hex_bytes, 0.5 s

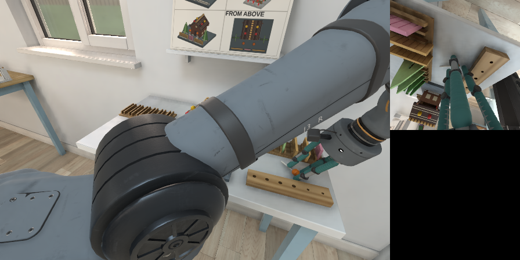R 325 407 381, -24 92 31, 57 39 -72, 36. Base. Camera 1248, 1 56 83, 100 -1 0

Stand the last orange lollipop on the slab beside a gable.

800800800800800800DE9800800800
